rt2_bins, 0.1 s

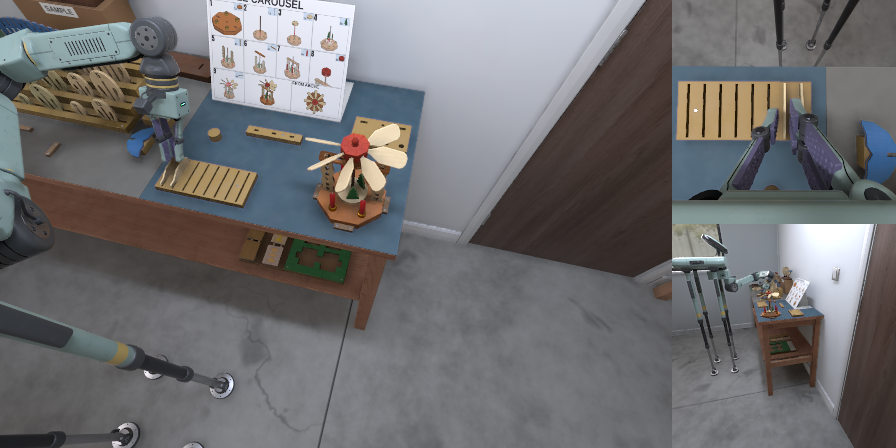R 541 -118 928, -44 0 -90, 0 100 0, 14. Base. Camera 89 -627 1541, 50 12 -86, 24 -97 0

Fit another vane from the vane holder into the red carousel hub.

0 128 128 128 128 128 128 225 128 128 128
